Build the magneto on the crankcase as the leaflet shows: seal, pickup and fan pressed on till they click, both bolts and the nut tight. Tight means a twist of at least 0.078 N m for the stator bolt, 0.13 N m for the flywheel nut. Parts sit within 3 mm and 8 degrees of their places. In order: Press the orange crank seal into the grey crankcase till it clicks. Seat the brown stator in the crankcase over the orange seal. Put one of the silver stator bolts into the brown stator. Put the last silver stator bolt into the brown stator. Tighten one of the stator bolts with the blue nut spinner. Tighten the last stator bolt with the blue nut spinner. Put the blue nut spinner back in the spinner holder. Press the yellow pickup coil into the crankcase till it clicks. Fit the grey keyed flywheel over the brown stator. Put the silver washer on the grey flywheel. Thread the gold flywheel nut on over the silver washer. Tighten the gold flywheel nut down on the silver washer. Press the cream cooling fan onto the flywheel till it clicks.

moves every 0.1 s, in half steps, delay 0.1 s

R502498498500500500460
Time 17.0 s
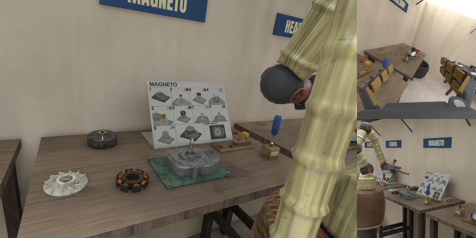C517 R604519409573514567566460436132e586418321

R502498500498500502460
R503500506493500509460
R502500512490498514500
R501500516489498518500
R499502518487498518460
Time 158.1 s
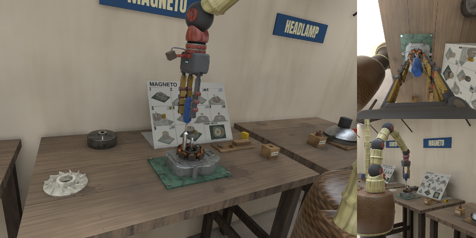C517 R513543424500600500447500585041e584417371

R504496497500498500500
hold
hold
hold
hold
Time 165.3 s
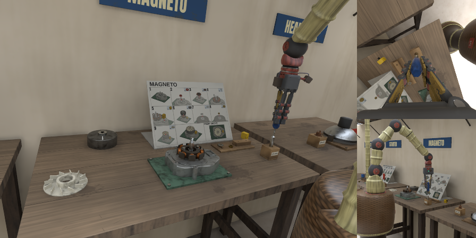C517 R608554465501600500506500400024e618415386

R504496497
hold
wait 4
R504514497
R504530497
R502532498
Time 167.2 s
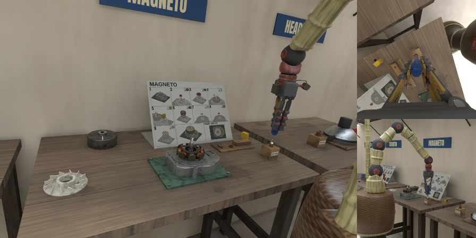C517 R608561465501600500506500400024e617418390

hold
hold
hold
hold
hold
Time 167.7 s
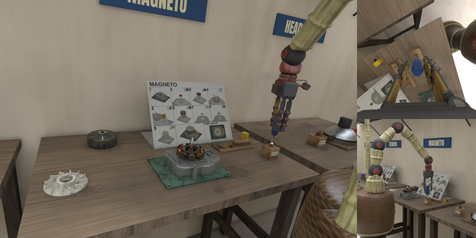C517 R608561465500600500506500400043e617418390

hold
hold
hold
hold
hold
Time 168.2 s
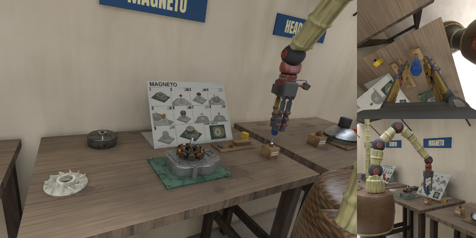C517 R608561465500600500506500400043e617418390

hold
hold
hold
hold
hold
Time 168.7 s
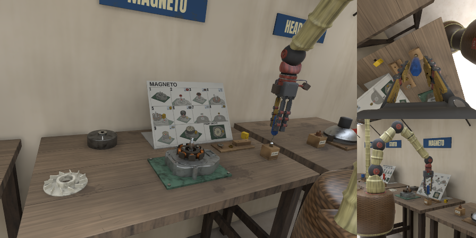C517 R608561465500600500506500400043e617418390

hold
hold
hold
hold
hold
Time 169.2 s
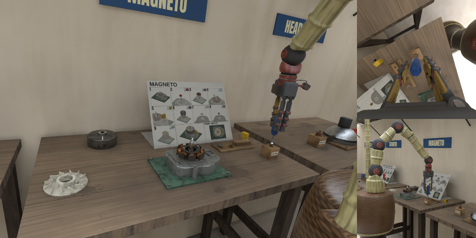C517 R608561465500600500506500400043e617418390

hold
R504468497
R504436497
R502418498
R502418498502500502500
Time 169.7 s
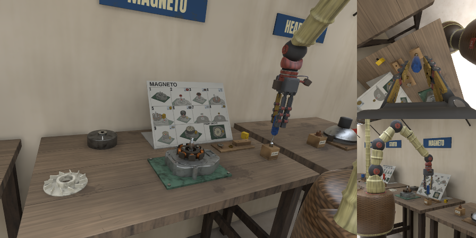C517 R608552465500600500506500400043e618414384

R501428504508496501500
R500444510514494502500
R497458519519492503500
R493468532521490503500
R491486542523490502500
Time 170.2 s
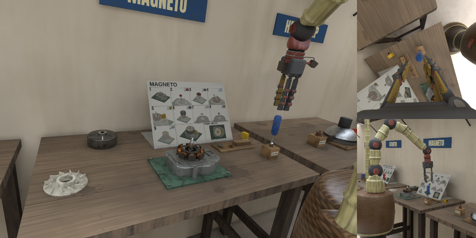C517 R607537468499599512510512401043e620409373

R490502546523490502500
R490514546522488500500
R490520548524486500500
R489524555526484500500
R487528563524482498500
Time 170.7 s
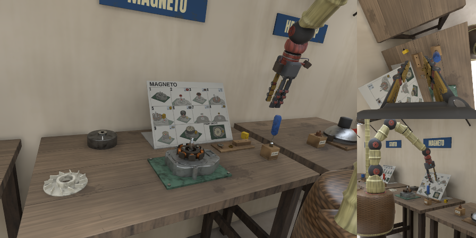C517 R604540482496595532522532408043e619412377

R483536576519478495500
R480546585513474492500
R480554585502474489500
R482558574492476489500
R487556555484480491500
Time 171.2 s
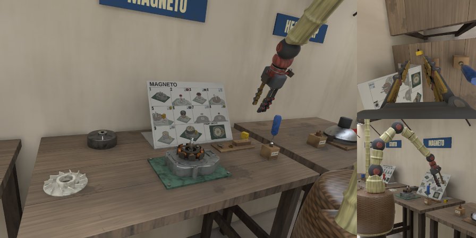C517 R598553503494592539543538418043e615423399

R492550536480484491500
R496544523480486491500
R497542517481488493500
R498542513479490496500
R500544510479490496500
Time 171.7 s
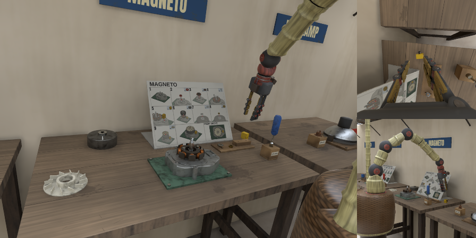C517 R596566512497598519557518420043e611436417

R501544506479490496500
R500544502479492496500
R500536500485494496500
R502528498489496498500
R504512497
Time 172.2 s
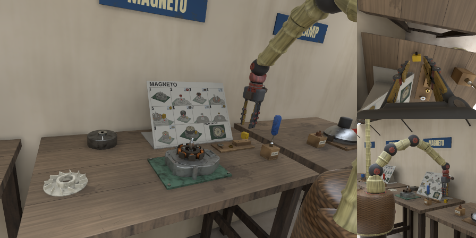C517 R595578514500600501563501423043e609448428

hold
R502496498500500502500
R502496498
hold
R502500500
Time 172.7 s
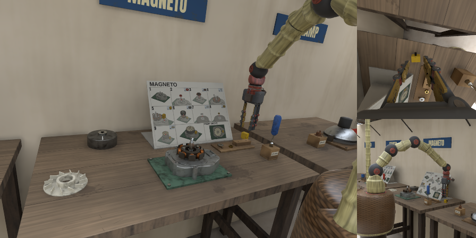C517 R596580514500600500564500423043e610448429

R502512500
R502526502
R502534502
R502532500502500500476
R502528498
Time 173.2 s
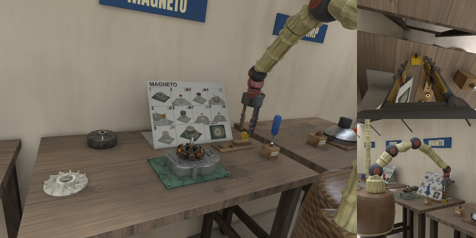C517 R596586515500600499564500423043e609453431

R501524496
R502514498500500500500
hold
hold
hold
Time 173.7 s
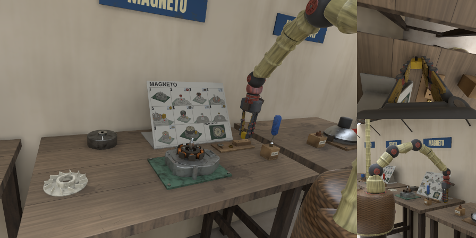C517 R595591515500600500564500423032e609455433

hold
hold
R501468494500514500500
R496440489500530500500
R480424469500550500500
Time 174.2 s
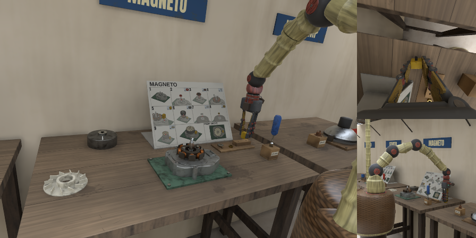C517 R595587514500600500558500418031e609451430

R465434447500566500500
R454456435500574500500
R452478431498576500500
R454490435498576502500
R455492437498576502500
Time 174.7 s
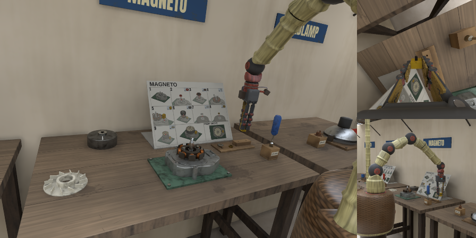C517 R584575499501600501498501400031e604439418

R459492436498576502500
R459490438498576502500
R459490440498576502500
R460490442498578500500
R460492442498578500500
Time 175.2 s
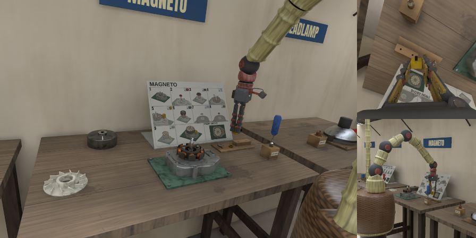C517 R573574484500600500438500422031e600433410

R460492442500576502500
R460492442500576502500
R461492440498576502500
R459490440498576502500
R457490440498576502500
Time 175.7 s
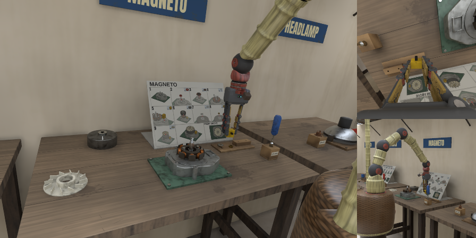C517 R561573467500600500401500489031e594428399

R457492438498576500500
R456492434498576500500
R454490431500576502500
R451490429500576502500
R451492425498574502500
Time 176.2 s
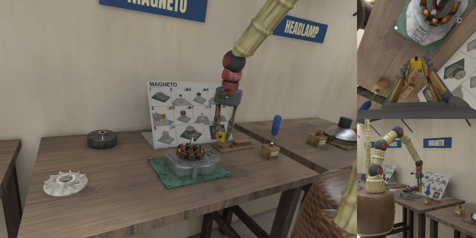C517 R548571450500600501418500557031e589424389

R451498429498568502500
R465514451498552502500
R483528472498534502500
R496522490498518502500
R502506498
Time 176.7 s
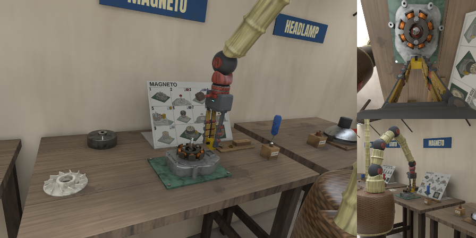C517 R538575437500600500454500589030e584426386

hold
hold
hold
hold
R500496500
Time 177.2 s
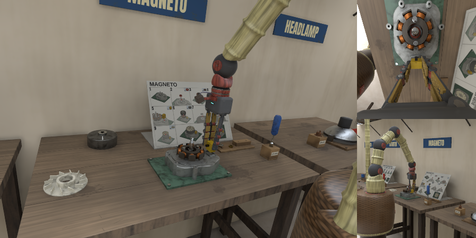C517 R538576437499600500455500589030e584425386

R500496500
Re483504517
R502496498
hold
hold
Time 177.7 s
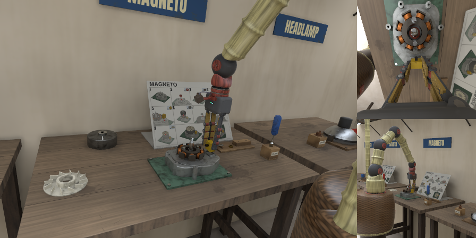C517 R538576437500600500455500589030e584425387

R504500497
R505504495
R505506495
R502504498
R502502498
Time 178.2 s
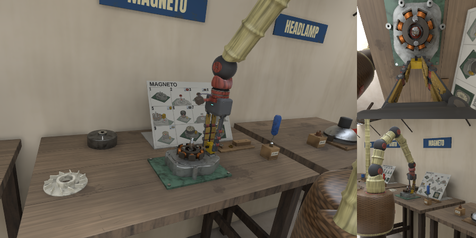C517 R539577436500600500455500589030e583426387

R502502498
R502502498
R502502498
R502500498
hold
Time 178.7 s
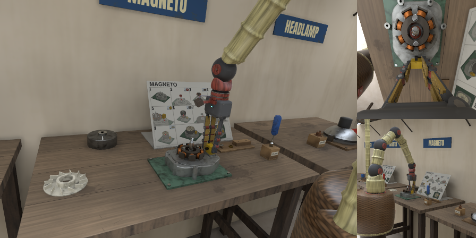C517 R538579437500600500455500589030e583426388

hold
hold
R504506497
R504514497
R504522497
R504530497
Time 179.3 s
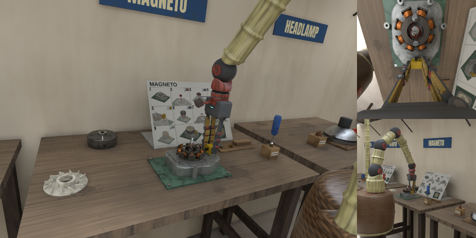C517 R538579437499600500455499589031e582427388

hold
hold
R503512495
R503496495
R503492495
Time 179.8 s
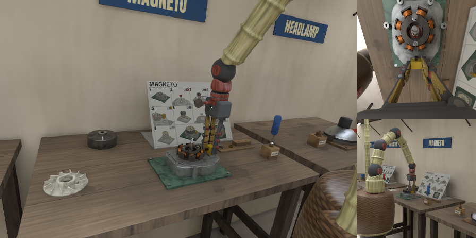C517 R538579437500600500455500589030e582427388

hold
hold
R503494495500498500512
hold
hold
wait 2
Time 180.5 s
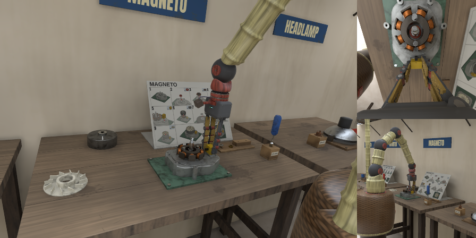C517 R538579437500600500455500589031e583427388

hold
R502498500500500500500
hold
hold
R502496498
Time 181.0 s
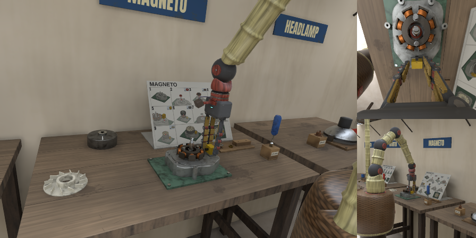C517 R538579436500600500455500589043e582427388

hold
hold
hold
R502472500
R502448500502498502507
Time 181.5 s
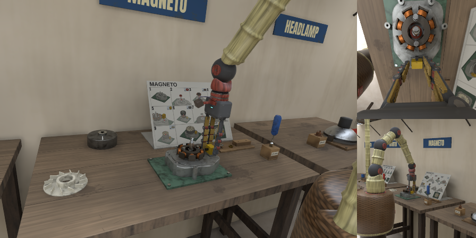C517 R539579436500600500455500589043e583426387

R500438500507494505500
R500442498509488507500
R494444503512484510500
R489444508516482511500
R488448510518480511500
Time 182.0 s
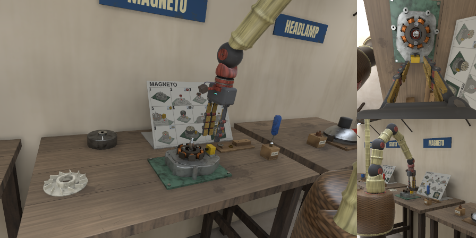C517 R538565437494600506448492585045e590419379

R484450511518480511500
R480454514518480511500
R476456516520480511500
R475456519520480511500
R473456519520482509500
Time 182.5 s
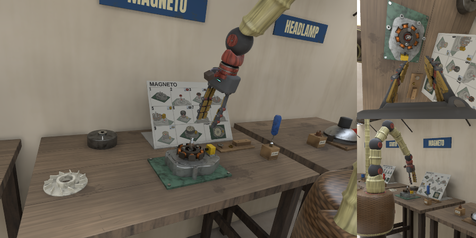C517 R531552441480595523434470569050e599413369

R474462517515486507500
R480470514511490504500
R489480508
R498490500502498502500
R504496497500500502500
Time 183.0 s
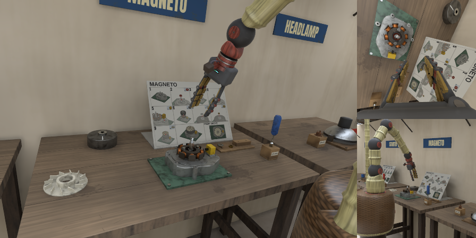C517 R526545445474592530429460558050e600412367

hold
hold
R502498498
B498504500
B496512500
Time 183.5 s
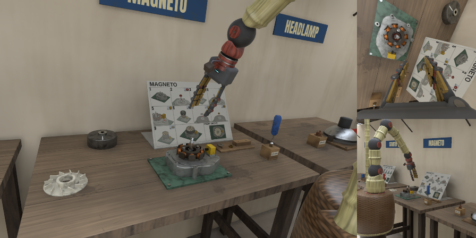C517 R526545445473591530429460558050e599412367

B493520500
B489527500
B487533500
B485539500
B484542501
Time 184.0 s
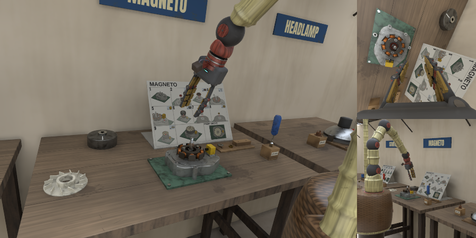C517 R513545439473591530429460558050e584412359

B483543501
B483543500
B484541500
B486537500
B488532501
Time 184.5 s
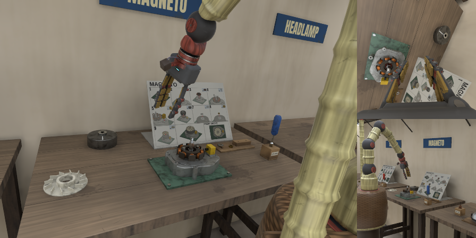C517 R492545429473591530429460558050e567412351

B490525501
B493518500
B496510500
hold
hold
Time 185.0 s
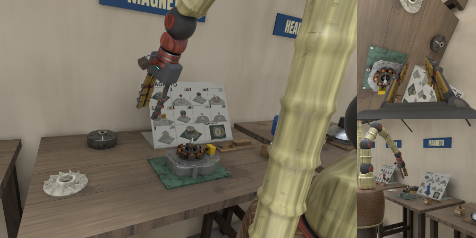C517 R480545423473591530429460558050e555412345

hold
hold
hold
R496500501494498503500
R491504508489498506500
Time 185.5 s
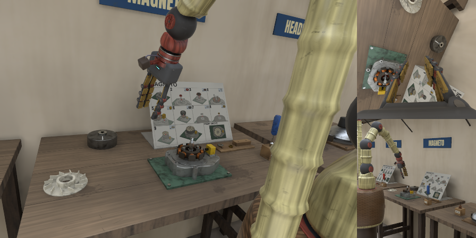C517 R480545423473591530429460558050e555412346

R481508518485496509500
R472510523484496511500
R466512524482494513500
R462514527484494515500
R454516530485494517500
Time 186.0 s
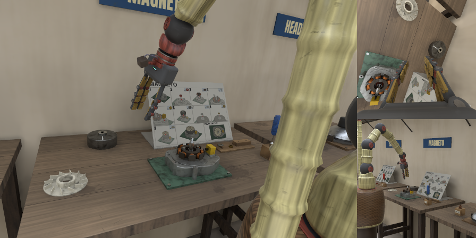C517 R473549429463592514430463561050e549418357

R449520535487494517500
R441524545489494516500
R432530552491494516500
R424532556496494511500
R422532556501496506500
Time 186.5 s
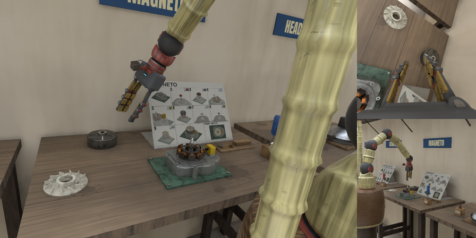C517 R456556441451587501432461561050e538432375

R426528553503496495500
R433526548506498487500
R446522540505498481500
R458518529503498479500
R468512528503500479500
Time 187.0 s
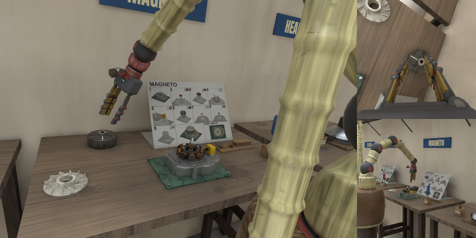C517 R438565455461592500425468558050e523447385

R473510523503500479500
R477510518503500479500
R480512514500500478500
R486516511500500478500
R490518510501500480500
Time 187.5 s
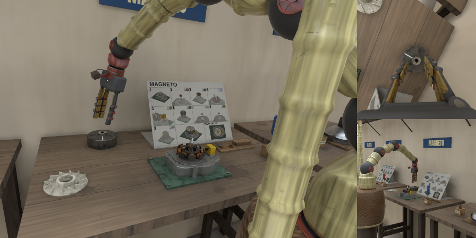C517 R431569461481598500420484558050e511461390

R495518505501500480500
R502516500501500480500
R504512497501500484500
R504504497500500488500
R504500497
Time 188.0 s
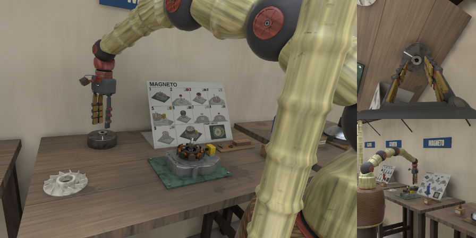C517 R429574462499600500418499558050e503473392

hold
hold
hold
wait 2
R501496496
hold
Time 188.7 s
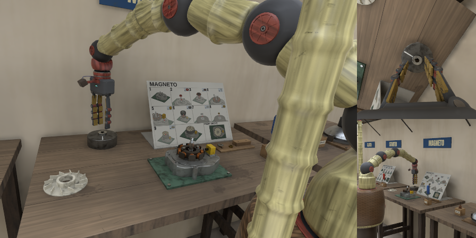C517 R429575462500600500418500558050e503474392

hold
hold
R502510500500498500500
R502526500
R502530500
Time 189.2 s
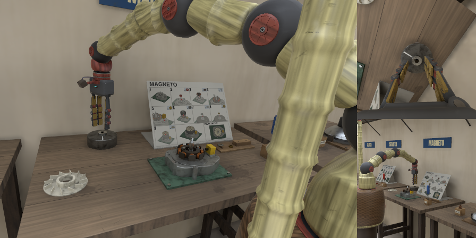C517 R429578462500600500418501557050e502476392

R502518500502500502472
R504514497
R503512495500500500500
R504506497
hold
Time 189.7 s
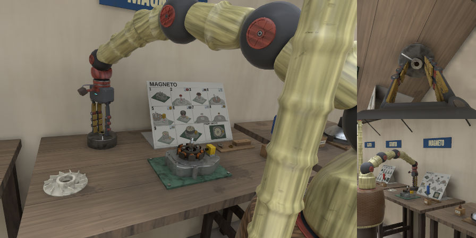C517 R429583462500600500418500557045e502479393

hold
hold
hold
hold
hold
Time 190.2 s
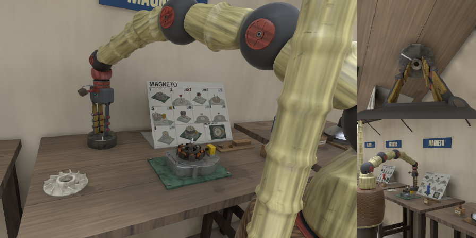C517 R429583463500600500418500557035e502479393

hold
R504492497
hold
hold
R507464495500494500500
R513436494500486500500
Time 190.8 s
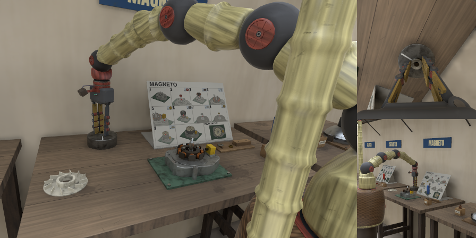C517 R429583462501600500418501557034e502477393

R530410487502474502500
R557402476502466502500
R579420466500460500500
R589446464498458498500
R593466462498454498500
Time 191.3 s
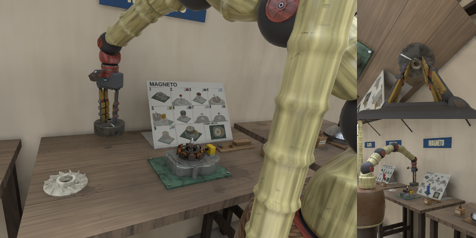C517 R443565457499600501405499530034e514452386

R593466464500450498500
R595464461500448498500
R597464461500448498500
R597464461500448498500
R597464461500446498500
